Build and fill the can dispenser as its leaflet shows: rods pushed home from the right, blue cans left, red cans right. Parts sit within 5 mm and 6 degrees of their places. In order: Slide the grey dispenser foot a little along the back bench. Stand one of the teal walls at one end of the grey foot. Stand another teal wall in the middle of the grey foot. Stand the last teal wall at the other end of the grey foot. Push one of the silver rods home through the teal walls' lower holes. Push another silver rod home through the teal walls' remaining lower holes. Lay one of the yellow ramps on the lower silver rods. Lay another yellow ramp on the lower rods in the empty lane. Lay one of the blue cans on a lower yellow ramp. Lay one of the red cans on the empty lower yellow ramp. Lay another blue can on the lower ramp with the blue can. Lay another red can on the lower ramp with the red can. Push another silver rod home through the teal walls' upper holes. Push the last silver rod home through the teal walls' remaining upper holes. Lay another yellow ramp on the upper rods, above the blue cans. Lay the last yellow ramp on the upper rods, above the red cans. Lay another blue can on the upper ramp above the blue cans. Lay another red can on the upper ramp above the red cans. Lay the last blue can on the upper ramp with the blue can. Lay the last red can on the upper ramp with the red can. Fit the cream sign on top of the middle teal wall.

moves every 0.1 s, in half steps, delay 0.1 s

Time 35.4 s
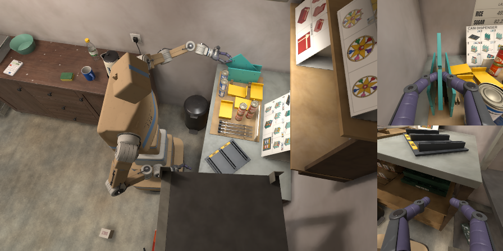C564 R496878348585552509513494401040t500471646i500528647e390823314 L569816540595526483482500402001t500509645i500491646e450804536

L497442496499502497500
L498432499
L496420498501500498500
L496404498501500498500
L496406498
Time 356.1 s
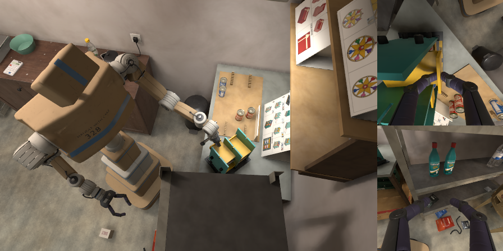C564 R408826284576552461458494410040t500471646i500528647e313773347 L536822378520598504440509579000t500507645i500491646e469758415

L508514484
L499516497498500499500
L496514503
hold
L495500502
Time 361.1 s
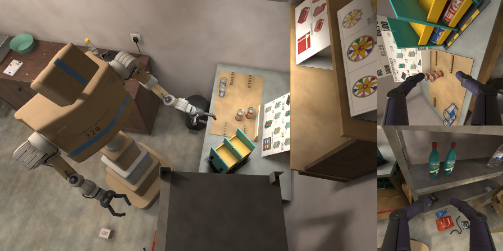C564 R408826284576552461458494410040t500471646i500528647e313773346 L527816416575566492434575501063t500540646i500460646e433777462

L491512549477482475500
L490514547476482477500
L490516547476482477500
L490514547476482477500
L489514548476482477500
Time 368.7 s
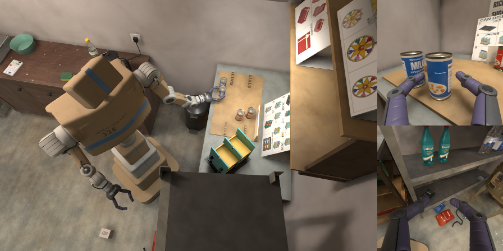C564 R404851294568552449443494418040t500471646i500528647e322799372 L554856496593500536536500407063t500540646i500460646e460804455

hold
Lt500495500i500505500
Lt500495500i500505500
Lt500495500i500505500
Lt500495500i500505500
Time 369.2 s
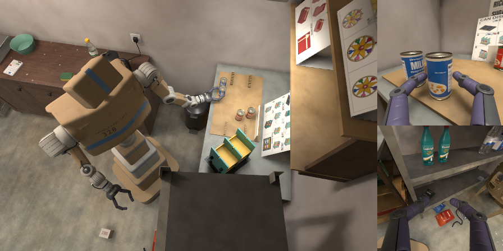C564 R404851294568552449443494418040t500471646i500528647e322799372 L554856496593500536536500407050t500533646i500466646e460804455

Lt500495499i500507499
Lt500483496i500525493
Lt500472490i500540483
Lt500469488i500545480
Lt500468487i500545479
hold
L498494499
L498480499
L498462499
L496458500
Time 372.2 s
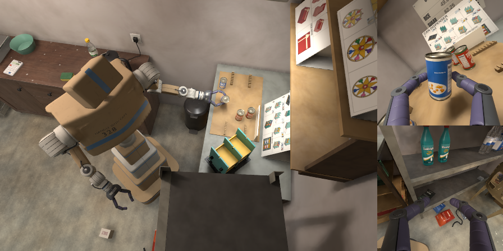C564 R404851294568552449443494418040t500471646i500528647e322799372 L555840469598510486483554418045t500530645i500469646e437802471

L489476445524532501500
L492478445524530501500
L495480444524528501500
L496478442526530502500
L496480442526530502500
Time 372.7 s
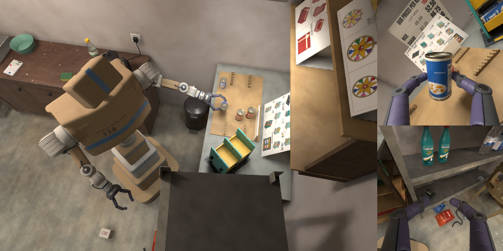C564 R404851294568552449443494418040t500471646i500528647e322799372 L553835454591517463462570440045t500530645i500469646e438797481

L496480445526528502500
L497478443526528502500
L497480443526528502500
L499480444526528502500
L498480445528528503500
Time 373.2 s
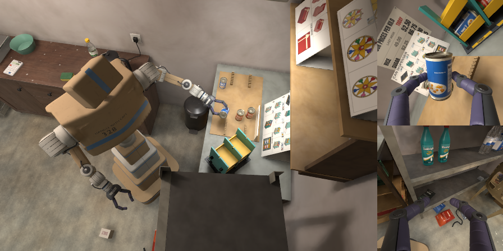C564 R404851294568552449443494418040t500471646i500528647e322799372 L552832439579530447449580469045t500530645i500469646e445792489

L498480445528528503500
L498480445527528500500
L499480448527528500500
L496482449529526501500
L495482453527526500500
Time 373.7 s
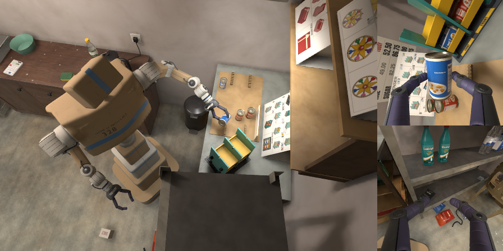C564 R404851294568552449443494418040t500471646i500528647e322799372 L552828424564546438444583504045t500530645i500469646e458785493

L496480453527526500500
L496478453529528501500
L497480456529528501500
L496480458528526503500
L498476459528526503500
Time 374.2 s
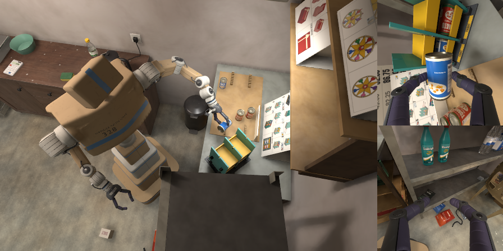C564 R404851294568552449443494418040t500471646i500528647e322799372 L551825412549562438449578537045t500530645i500469646e476776493

L499476462528524503500
L501476467527522504500
L502476474524518505500
L500478482518514504500
L499482488512510504500
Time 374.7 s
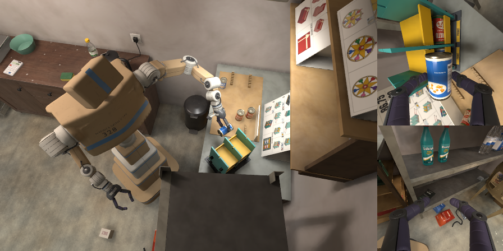C564 R404851293568552449443494418040t500471646i500528647e322799372 L551820403535578447457563565045t500530645i500469646e494766483

L498488495
L496492498502502501500
hold
hold
L504494491
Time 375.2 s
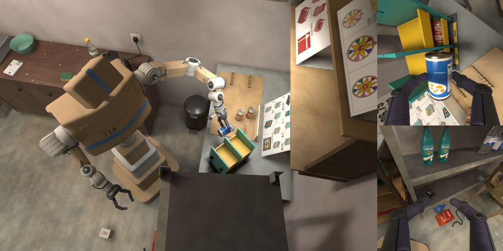C564 R404851294568552449443494418040t500471646i500528647e322798372 L551819402531581450459558570045t500530645i500469646e498764479

L512494481497498501500
L514494480
L513494484
L511490487501498498500
L509490487501496498500
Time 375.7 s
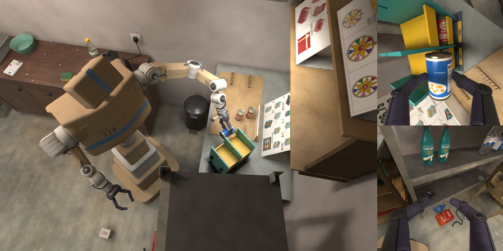C564 R404851293568552449443494418040t500471646i500528647e322799372 L555818398531581450458559569045t500530645i500469646e500766475

L510488480500492500500
L509488473498488499500
L512490468498488499500
L515492465501490498500
L520496465501494498500
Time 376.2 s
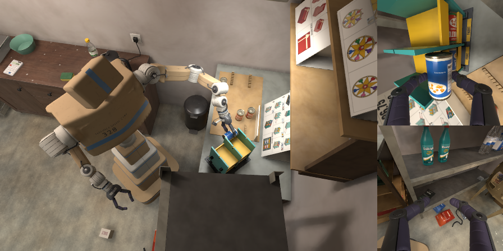C564 R404851294568552449443494418040t500471646i500528647e322798372 L558817392535580452454559566045t500530645i500469646e502768468

L522498464
L521500466498498499500
L520504470496498498500
L516506472494500495500
L512504477491500491500
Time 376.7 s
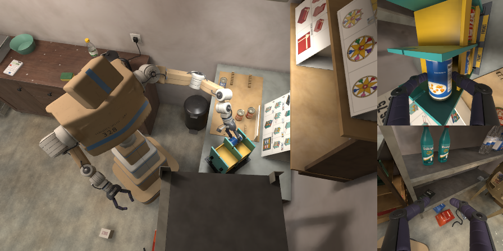C564 R404851293568552449443494418040t500471646i500528647e322798372 L565818383536580452452560564045t500530645i500469646e505769457

L509504482488500492500
L508504484488500492500
L509504487492500494500
L506504487492500494500
hold
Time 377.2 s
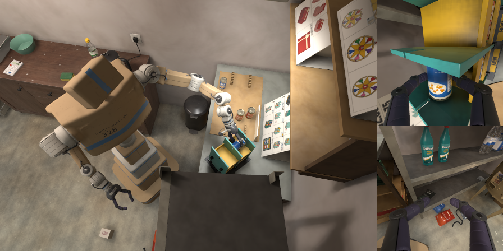C564 R404851294568552449443494418040t500471646i500528647e322798372 L568820378541574446456568559045t500530645i500469646e503772456

L498498499
hold
hold
Lt500476492i500536487
Lt500492498i500513497
Lt500501500i500499500
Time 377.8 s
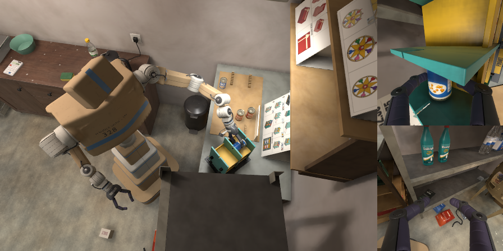C564 R404851294568552449443494418040t500471646i500528647e322798372 L569821377542572444457570557045t500530645i500469646e502773456

Lt500503500i500497500
Lt500504500i500495500
Lt500509500i500492500
Lt500510500i500494500
Lt500509500
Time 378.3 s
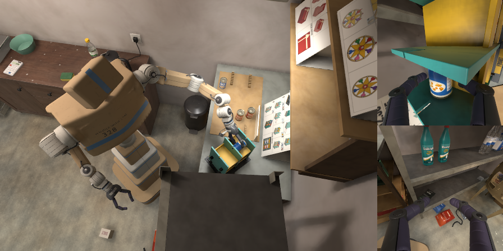C564 R404851294568552449443494418040t500471646i500528647e322798372 L569821377542572444457570557055t500535646i500463646e503773456

Lt500507500i500499500
hold
L494496504
L487482513
L478466527
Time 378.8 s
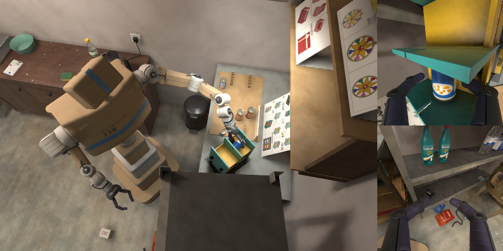C564 R404851293568552449443494418040t500471646i500528647e322798372 L569820377542572444457570557066t500542646i500460646e503773456

L469450540
L460444549t500498500
L448448555496498500500t500496500
L441454555491494500500
L444472537484488501500
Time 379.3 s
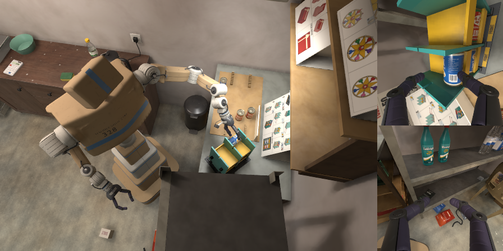C564 R404851294568552449443494418040t500471646i500528647e322798372 L561809387543571444457571556066t500543646i500460646e500769470

L454488515474482503500
L470500510469480504500
L480502517469478504500e447524543
L487502525469478504500e442530536
L494502530470478505500e438538530
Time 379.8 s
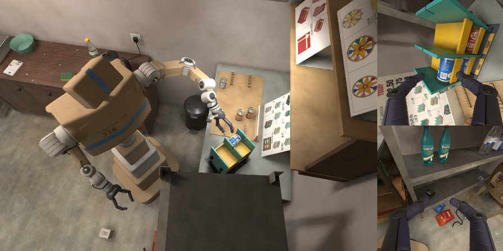C564 R404851293568552449443494418040t500471646i500528647e322799372 L551807394550559437448579533064t500541646i500460646e489771486

L499504533471476504500e436542520
L502506532471476504500
L504508533470476505500
L503510535470476505500
L503512535470476505500
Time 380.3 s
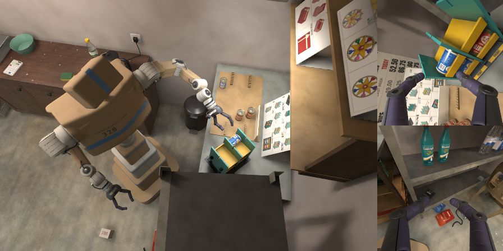C564 R404851294568552449443494418040t500471646i500528647e322799372 L552808402561545435440580499064t500541646i500460646e473780491

L503512535470476505500
L504514533473476504500
L504518533473476504500
L504522533470476505500
L504524533470478505500
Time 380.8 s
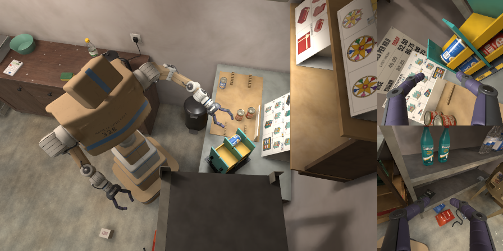C564 R404851294568552449443494418040t500471646i500528647e322799372 L554812411573533440440572466064t500541646i500460646e458790488

L504530533470478505500
L502536532472476506500
L502540532472476506500
L502546532470476505500
L502552532470476505500
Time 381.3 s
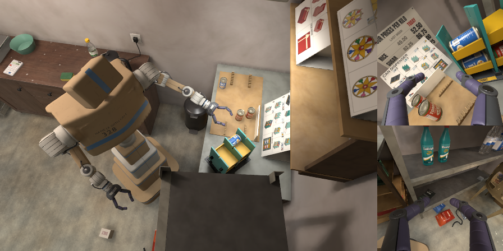C564 R404851294568552449443494418040t500471646i500528647e322799372 L555821421583522449446556437064t500541646i500460646e447797481

L504558533472476506500
L505564534472476506500
L507566535472476506500
L511562537472476506500
L516560539472476506500
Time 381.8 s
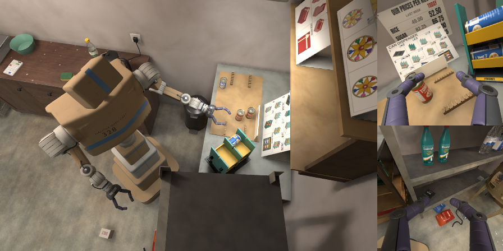C564 R404851294568552449443494418040t500471646i500528647e322799372 L557837430591515462459534415064t500541646i500460646e443803469

L521554544473476509500
L525546548473476509500
L530534548476478508500
L533524546480480508500
L527514536486484506500
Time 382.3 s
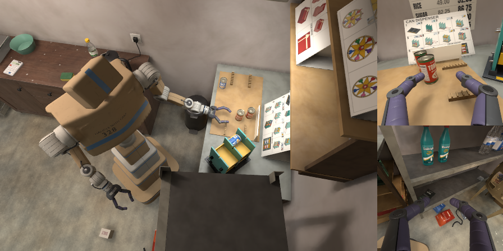C564 R404851294568552449443494418040t500471646i500528647e322799372 L564851442597513478477508403064t500541646i500460646e450805459

L520506528491488504500
L510500516
L502498505499498502500
hold
hold
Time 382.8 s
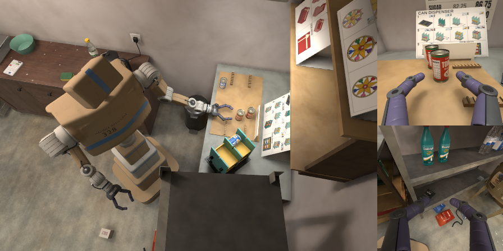C564 R404851294568552449443494418040t500471646i500528647e322799372 L569854449598516485485500401064t500541646i500460646e456805457

L518500496
L539504493
R498498499 L550504489
L547504490
L539504493
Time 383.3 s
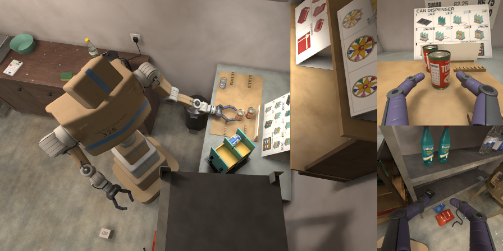C564 R404851294568552449443494418040t500471646i500528647e322799372 L577855447598515485485500401064t500541646i500460646e465803455

L528500494
L514498498
hold
hold
hold
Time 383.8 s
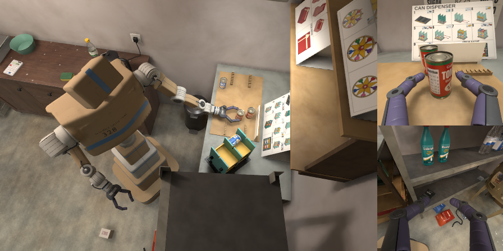C564 R404851293568552449443494418040t500471646i500528647e322799372 L582856446598515485485500401064t500541646i500460646e477798452

Lt500495500i500505500
hold
Lt500495500i500505500
Lt500495500i500505500
Lt500495500i500505500
Lt500496500i500505500
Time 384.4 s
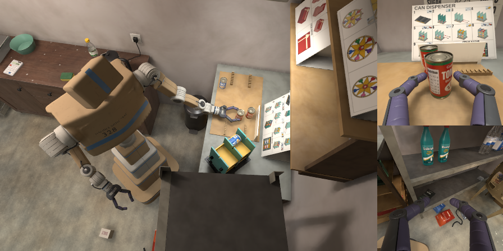C564 R404851293568552449443494418040t500471646i500528647e322799372 L582856446598516485485500401053t500535646i500466646e477798452

Lt500500501i500501500
Lt500489498i500517496
Lt500477493i500534488
Lt500468487i500545479
Li500544480
Lt500468487i500545479
L498492499t500469488
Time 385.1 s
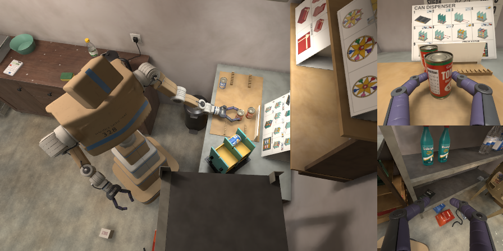C564 R404851293568552449443494418040t500471646i500528647e322799372 L582856446598516485485500401045t500530645i500469646e477798452

L498478499
L497462501
L496458500
L496462500
L496476500
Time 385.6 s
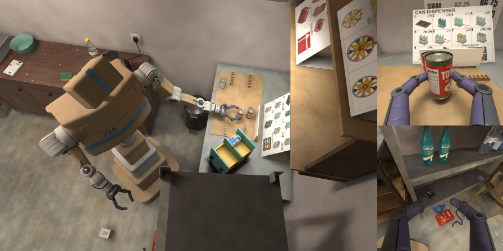C564 R404851294568552449443494418040t500471646i500528647e322799372 L582850446598516485485500401045t500530645i500469646e469801454

hold
hold
hold
L498478495503506495500
L496462489505514489500
L496446487508520484500
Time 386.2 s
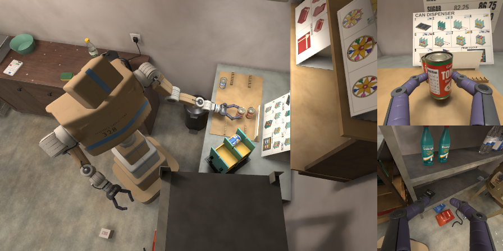C564 R404851293568552449443494418040t500471646i500528647e322799372 L582847446598515484484501401045t500530645i500469646e467802456

L495434484510526480500
L496426478513528479500
L496424476513530479500
L498424472513530479500
L499424470512532481500
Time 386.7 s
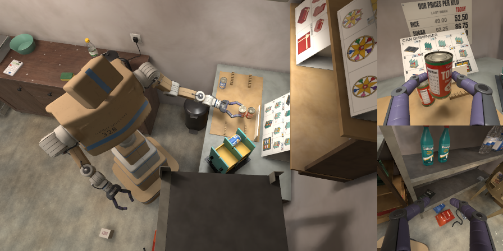C564 R404851294568552449443494418040t500471646i500528647e322799372 L581831440593502463463515408045t500530645i500469646e466800465

L499424466513532482500
L501420462513532482500e536462545
L504422460514532485500
L506424456513534487500
L511424447513534487500
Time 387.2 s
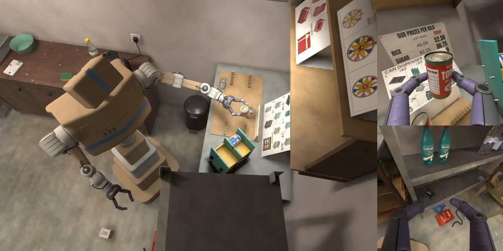C564 R404851294568552449443494418040t500471646i500528647e322799372 L582811430578495438443532425045t500530645i500469646e473792476

L514428440514534489500
L519430427514536494500
L519436418514536498500
L513444411516536499500
L506450407518534500500
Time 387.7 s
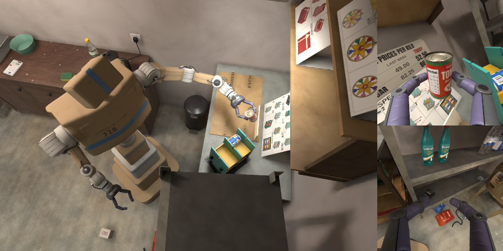C564 R404851293568552449443494418040t500471646i500528647e322799371 L586794412555499416425545451045t500530645i500469646e492777476

L496454409519532498500
L485452410519534494500
L474452418519532489500
L468452426519530485500
L462452434518528482500
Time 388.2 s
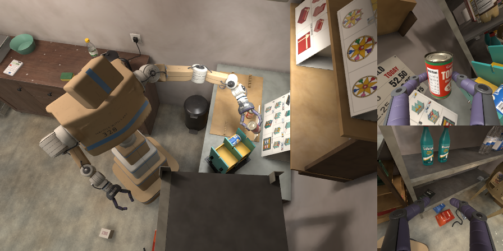C564 R404851293568552449443494418040t500471646i500528647e322798372 L585784388527511405417554483045t500530645i500469646e508759462

L457452438520526479500
L454456445520524479500
L453458452519524476500
L451462460520522474500
L447466467520518474500
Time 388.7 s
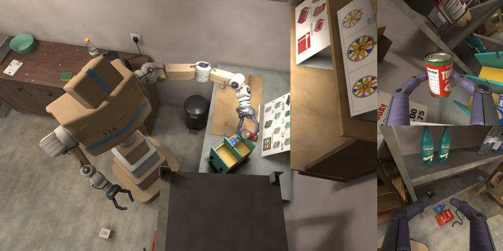C564 R404851293568552449443494418040t500471646i500528647e322798372 L574773372508525403429569512045t500530645i500469646e512747457

L445472477522514473500
L445478490522512473500
L445494513524506474500
L445512533526498475500
L452532556526488479500
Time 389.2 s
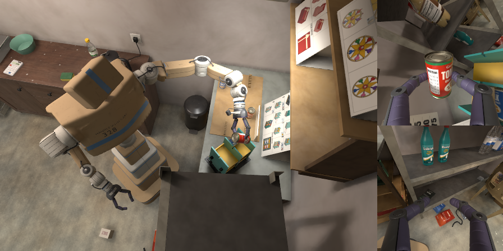C564 R404851293568552449443494418040t500471646i500528647e322798372 L561769368506543410449579535045t500530645i500469646e511743464

L457548572525482486500
L462558580524478492500
L467564580524478496500
L470568574522478500500
L469574567522478500500
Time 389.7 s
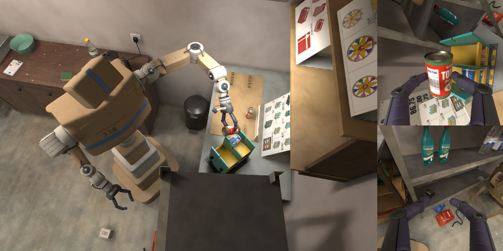C564 R404851294568552449443494418040t500471646i500528647e322798372 L552783387526561425452575545044t500530645i500469646e502739484

L462582555528482498500
L454582533530488495500
L446580500532496489500
L439574470531504487500e532550445
L441560448528508485500e538556428
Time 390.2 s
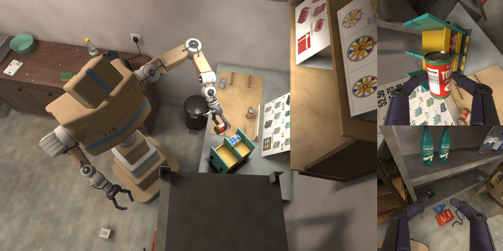C564 R404851294568552449443494418040t500471646i500528647e322799371 L542806398538575446448565555044t500530645i500469646e500739487

L447542440521510486500
L458528450514510489500
L470518467511506492500
L484506483506502496500
hold
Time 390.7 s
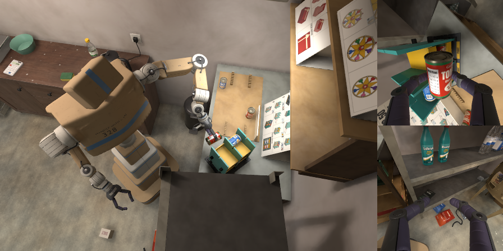C564 R404851293568552449443494418040t500471646i500528647e322798372 L531818387543579457459559569044t500530645i500469646e507751471

hold
hold
L504498493
L510498485501498498500
L513496482
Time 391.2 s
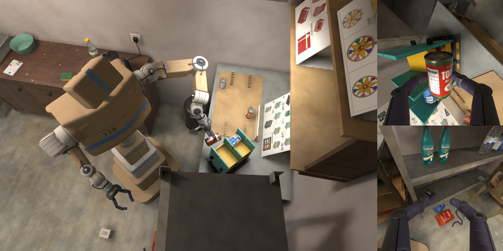C564 R404851294568552449443494418040t500471646i500528647e322798372 L531818385543580458460559570045t500530645i500469646e508752469

L513494484
L513490488500498500500
L509488487498496499500
L510488480499492497500
L511490474501488498500
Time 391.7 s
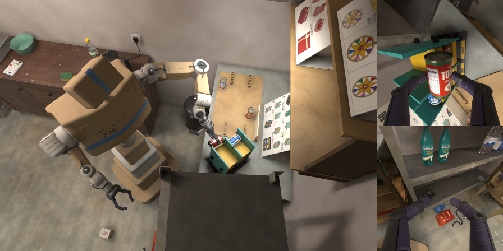C564 R404851293568552449443494418040t500471646i500528647e322798372 L535817381544580459458559569045t500530645i500469646e509753464

L513490469500488500500
L515492465500490500500
L520496465500494500500
L522498464
L521502466497498496500
